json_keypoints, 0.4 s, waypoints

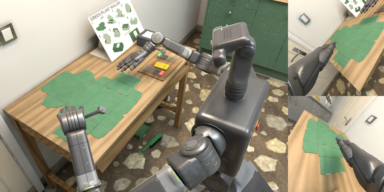R 593 -254 908, 11 27 -96, 46 84 29, 28, tips 56 104 74, 26 141 101, 4 153 102, -18 145 97, -39 120 89. L 504 274 1010, 8 -11 -99, -87 47 -12, 28, tips 56 -104 74, 26 -140 101, 5 -154 102, -17 -144 97, -39 -120 89. Base. Camera -45 657 1767, 39 -61 -69, -85 -53 0
{"right": {"points": [579.6, -286.7, 1022.9, 581.7, -273.9, 901.3, 603.7, -233.7, 915.3], "thumb": [56.0, 104.0, 74.2], "index": [26.2, 140.7, 100.6], "middle": [4.5, 153.3, 102.0], "ring": [-17.6, 145.2, 97.2], "little": [-39.4, 120.2, 88.6]}, "left": {"points": [494.5, 287.1, 1128.8, 483.0, 285.2, 1006.9, 525.1, 262.5, 1012.8], "thumb": [55.6, -103.7, 73.9], "index": [26.4, -140.3, 101.0], "middle": [4.8, -153.7, 101.9], "ring": [-17.5, -144.4, 97.4], "little": [-39.0, -119.6, 89.4]}, "base": [0.0, 0.0, 0.000]}

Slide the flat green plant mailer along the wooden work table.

{"right": {"points": [579.5, -287.2, 979.6, 581.7, -274.2, 857.9, 603.7, -234.0, 872.0], "thumb": [55.8, 104.1, 74.2], "index": [27.1, 143.5, 96.8], "middle": [4.1, 152.7, 102.4], "ring": [-17.5, 145.7, 96.5], "little": [-39.4, 122.4, 85.4]}, "left": {"points": [573.4, 285.3, 1033.5, 574.4, 274.0, 911.6, 599.0, 234.6, 925.0], "thumb": [55.8, -103.7, 73.8], "index": [27.1, -143.0, 97.4], "ring": [-17.3, -143.9, 98.1], "little": [-39.5, -121.7, 86.5]}, "base": [0.0, -0.1, 0.000]}
